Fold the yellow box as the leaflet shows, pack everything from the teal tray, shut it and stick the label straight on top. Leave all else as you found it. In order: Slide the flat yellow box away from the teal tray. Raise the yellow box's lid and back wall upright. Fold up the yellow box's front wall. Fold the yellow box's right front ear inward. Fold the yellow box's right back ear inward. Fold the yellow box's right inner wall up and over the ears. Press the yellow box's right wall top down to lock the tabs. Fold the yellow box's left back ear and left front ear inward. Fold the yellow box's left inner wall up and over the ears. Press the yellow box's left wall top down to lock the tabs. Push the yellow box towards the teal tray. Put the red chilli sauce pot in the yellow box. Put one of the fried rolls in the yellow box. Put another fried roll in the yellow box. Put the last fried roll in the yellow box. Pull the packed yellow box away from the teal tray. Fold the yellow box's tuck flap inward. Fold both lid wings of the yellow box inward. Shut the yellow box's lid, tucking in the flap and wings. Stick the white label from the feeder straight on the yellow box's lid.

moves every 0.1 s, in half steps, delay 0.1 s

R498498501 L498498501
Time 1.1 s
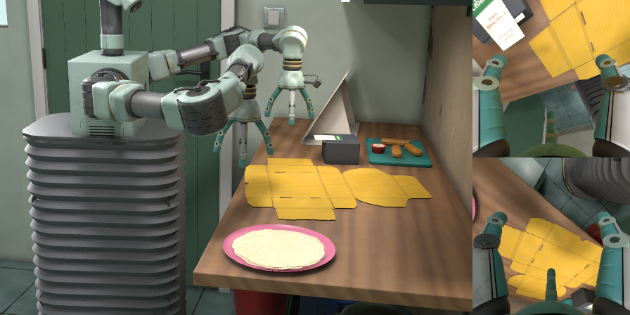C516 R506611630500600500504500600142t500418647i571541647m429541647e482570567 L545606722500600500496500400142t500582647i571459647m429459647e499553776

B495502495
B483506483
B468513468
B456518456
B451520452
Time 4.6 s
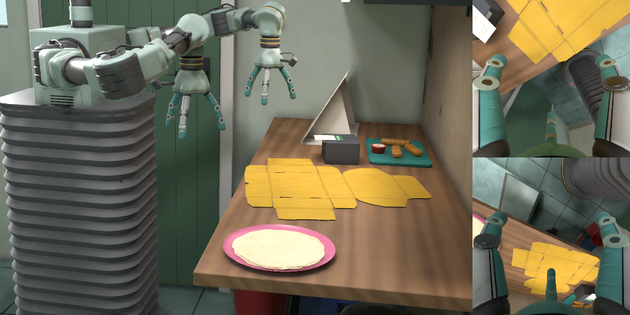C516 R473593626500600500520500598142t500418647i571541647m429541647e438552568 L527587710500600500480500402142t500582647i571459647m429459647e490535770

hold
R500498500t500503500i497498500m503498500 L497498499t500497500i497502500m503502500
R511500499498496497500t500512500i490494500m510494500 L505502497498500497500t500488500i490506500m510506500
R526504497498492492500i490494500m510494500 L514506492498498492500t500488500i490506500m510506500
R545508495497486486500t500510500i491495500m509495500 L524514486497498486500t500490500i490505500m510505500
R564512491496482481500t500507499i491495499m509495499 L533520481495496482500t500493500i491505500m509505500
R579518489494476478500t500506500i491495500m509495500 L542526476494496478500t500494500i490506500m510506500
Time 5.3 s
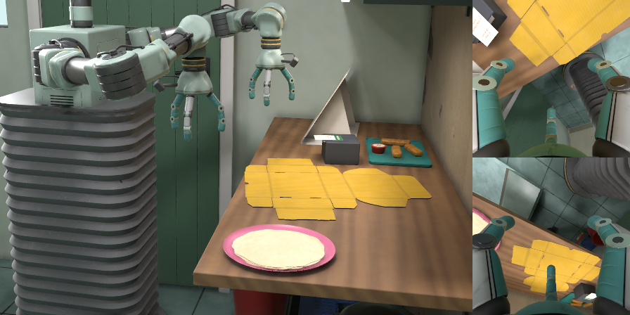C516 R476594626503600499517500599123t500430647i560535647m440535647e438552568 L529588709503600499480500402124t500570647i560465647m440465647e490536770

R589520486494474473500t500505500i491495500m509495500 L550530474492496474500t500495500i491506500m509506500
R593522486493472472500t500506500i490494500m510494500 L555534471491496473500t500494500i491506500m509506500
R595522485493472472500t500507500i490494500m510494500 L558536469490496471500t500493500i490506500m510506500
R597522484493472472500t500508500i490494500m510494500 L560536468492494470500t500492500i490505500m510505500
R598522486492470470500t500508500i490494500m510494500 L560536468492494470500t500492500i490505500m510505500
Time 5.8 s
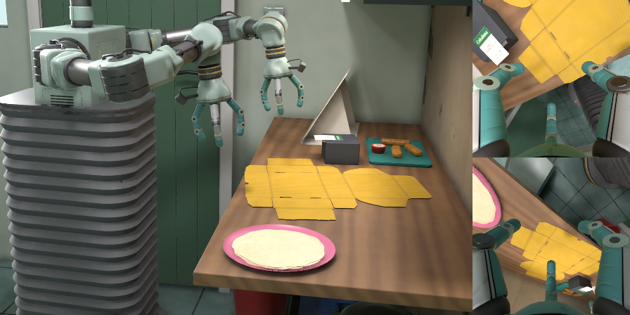C516 R493598623519598498501502600096t500440647i547527647m453527647e440554570 L539595704519598495483498402096t500560647i547473647m453473647e492542768

R598522486492470470500t500508500i490494500m510494500 L560536468492494470500t500492500i490506500m510506500
R596522487492470470500t500508500i490494500m510494500 L558536469491496468500t500492500i490506500m510506500
R597522484493472472500t500508500i489494500m511494500 L558538469491496468500t500492500i489506500m511506500
R597522484495472471500t500511500i494497500m506497500 L559536471491496468500t500489500i489506500m511506500
R597522484495472471500t500512500i495497500m505497500 L560536468489496469500t500488500i489506500m511506500
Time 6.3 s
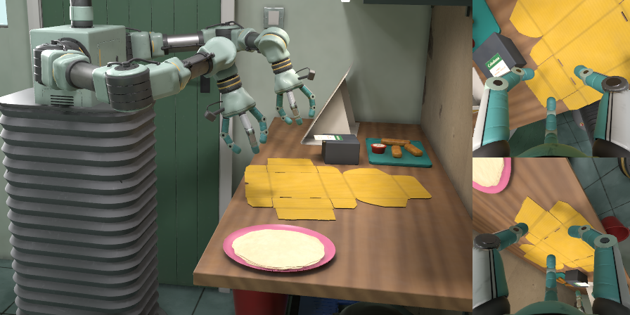C516 R513603620537593498482509598066t500452647i533519647m467519647e442559572 L551602698538592491486496401066t500548647i533481647m467481647e494550764

R597524484494472469500t500512500i497498500m503498500 L560538468490496471500t500488500i495503500m505503500
R597524484492472470500t500503499i496498499m504498499 L558538469490496471500t500487500i496503500m504503500
R597524484492472470500t500510497i484491494m516491494 L559540473492496470500t500493499i498501499m502501499
R597522484492472470500t500505500i499500500m501500500 L557540479493496472500t500493498i489506496m511506496
R597522484493472472500t500511498i490494496m510494496 L558540488492496474500t500497500i499500500m501500500
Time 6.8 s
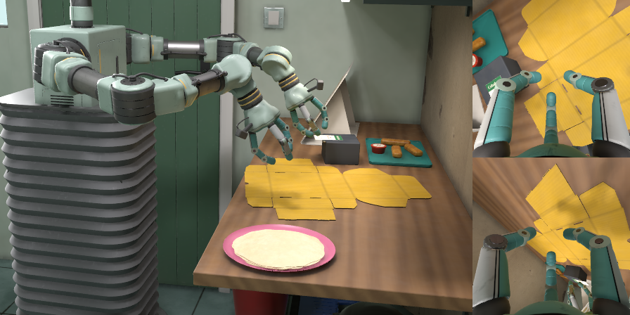C516 R533608617553585503466518593045t500465646i524514646m476514646e444567574 L564610691555583487487493401040t500530647i523487647m477487647e495559760

R598522486495472471500t500500502i507504503m493504503 L555542496495496480500t500494498i493504497m507504497
R598522486495472471500t500499501 L553544504495498482500t500486495i486508493m514508493
R598524486494472469500 L549544513497498486500t500499500i501499500m499499500
R597526484492472470500 L549542521t500502502i507496503m493496503
R589534486494474473500 L544540525498500492500
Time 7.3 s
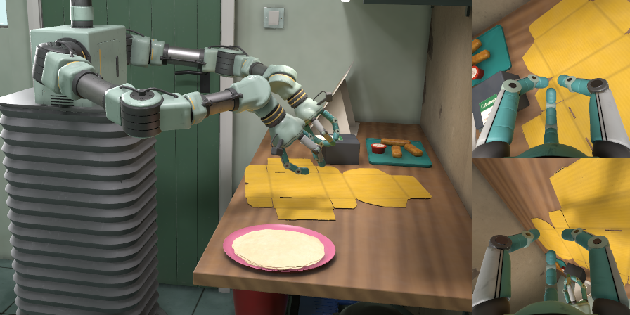C516 R552613614567574512454529584042t500470647i525514647m475514647e448575580 L576618690566574486489491401013t500519643i510494642m490494642e495568756

R581542488494478478500 L544540528499500494500
R567554492 L541538527499500494500
R554562497499492489500 L537536525499500494500
R537560500500498496500 L531530522
R524550502 L524524518500500496500
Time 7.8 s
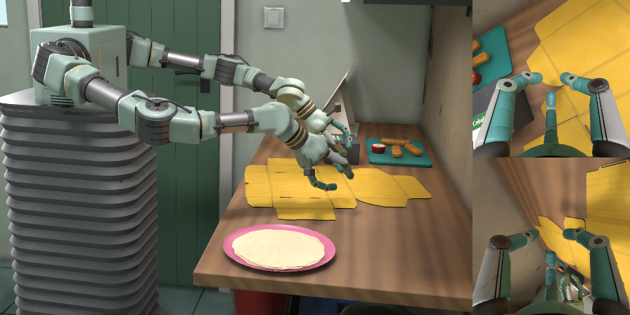C516 R568621612573565519447538576044t500470647i526515647m474515647e454581590 L585626695569571485488490401034t500525646i521487647m479487646e494574753

R513534502 L514516513
hold
L500500504499500498500
hold
hold
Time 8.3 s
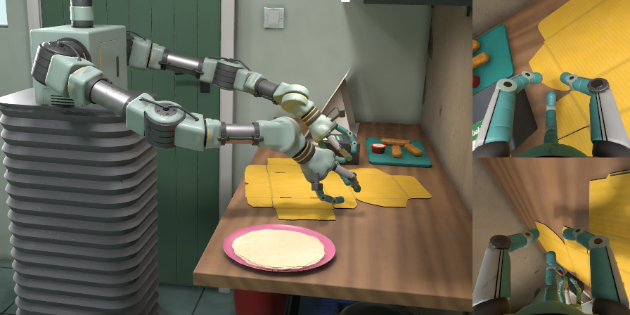C516 R572629612574564519447538576044t500470647i526515647m474515647e458584597 L588630697570570485488490401034t500525647i521487647m479487647e493577751

hold
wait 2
R495494503 L496496500
R491492505 L494494501
R490490503 L494492501
L494492501
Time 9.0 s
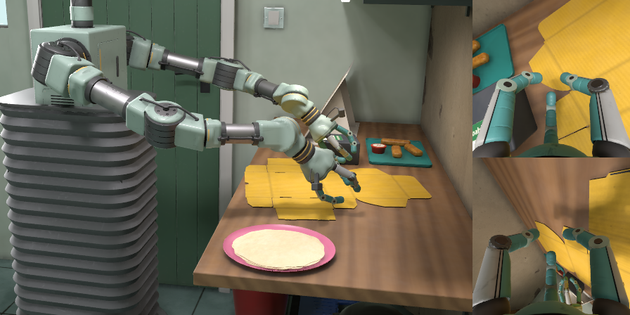C516 R572628612574564519447538576044t500470647i526515647m474515647e458584597 L588630697570569485488490401034t500525647i521487647m479487647e493577751

L494494501
hold
hold
R495514503 L497514502
R492530502 L494532501
R492542502 L494544501
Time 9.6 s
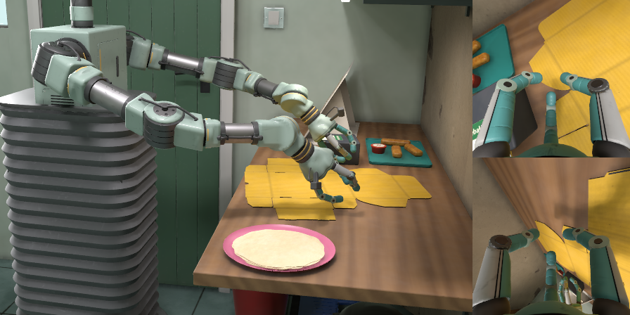C516 R572628612574564519447538576044t500470647i526515647m474515647e457584596 L588630697570569485488490401034t500525647i522487647m479487647e493577752

R490540503 L491542500
R476526502 L485528502
R456512504 L475514500500502500500
R434506505 L461506499500508500500
R421504506500502500500i504503501 L451504498500514500500m495500501
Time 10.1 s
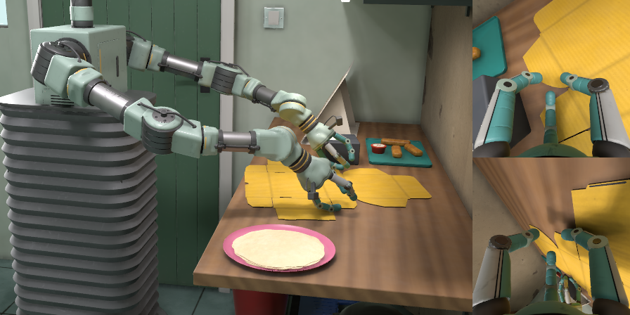C516 R570634612574564519447538576042t500470647i523513646m474515647e455588595 L587636697570569485488490401032t500525647i522487647m482487646e492581752

R414502507 L445502497500518500500m494500501
R411504509500504500500i506504501 L443502498498520501500m493500502
R411502509i507505501 L443502498498520501500m492499502
R411504509500504500500i508505501e440512447 L442502499498522501500m491499502
R411504509i509506502 L441504497500522500500m491499502
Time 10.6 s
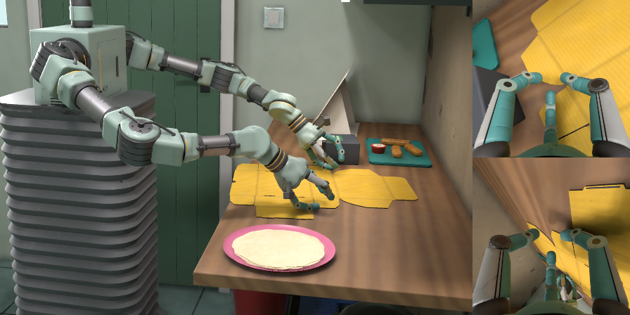C516 R555635613575564518449539577041t500470647i522512646m474515647e443592582 L578636696569569477478490403032t500525647i522487647m482488646e491581762

R410504508501504502500 L441504497501522502500m491499502
R410504508i509506502 L442506496501522502500m491498502
R412506507501504502500i509506502 L442506496499522503500
R416506506i510506502 L446506498498520501500m490498502
R425502506 L451500498498520501500
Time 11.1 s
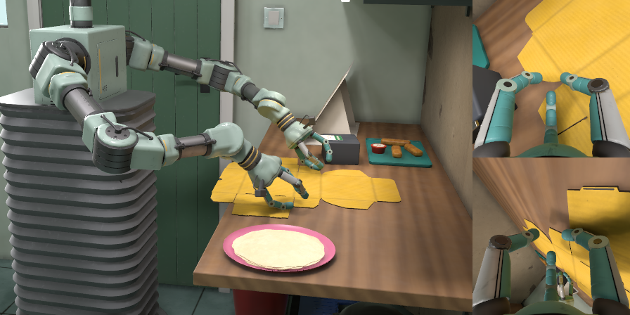C516 R539634614575564516450539578043t500470647i524514646m474515647e432593573 L567636695565569468464491407033t500525647i522487647m480488646e489581770

R449486504500496500500 L465480499500518500500m490498502
R479466500502486499500i511506501 L471458502498520501500m490498502
R509450495501468495500 L450448510494522501500m491498501
R532440491502454487500i504502500 L419450519487524501500m500499500
R540444489503448482500i495497500 L393464527483522503500m506501499
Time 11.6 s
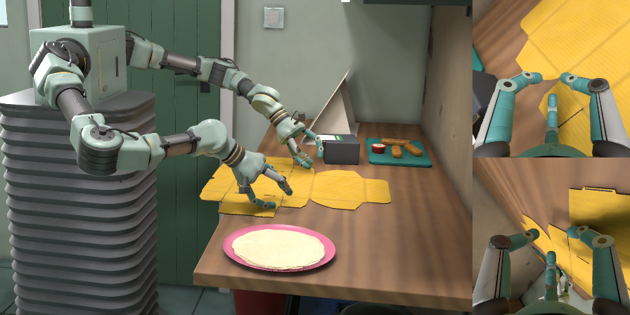C516 R531632615574564520447538575050t500470647i533519647m474515647e425592568 L560632694560569459452490413039t500525647i522487647m471486648e488579777

R542456485506448478500i493496499e518482503 L387480528480520502500m507501499
R542466485505452476500i493496499 L390488526481518504500
R544472484507452475500 L390496526481518504500
R542476485505452476500 L389496527481518504500
R540476489506454478500 L379496530479520503500
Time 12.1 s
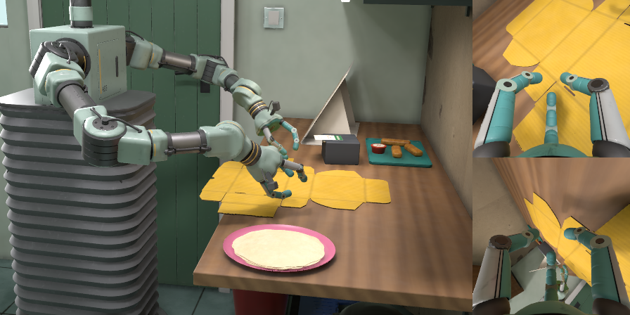C516 R539624613570554546430545555045t500470647i527516647m474515647e429588568 L540628699552564444441480422035t500525647i522487647m477487647e479580795

R533478493506460478500 L366496531477522504500
R523480496505468481500 L356494534476522502500
R512484498 L350494535474524503500
R504490500 L347494534474524503500
L345496535474524503500
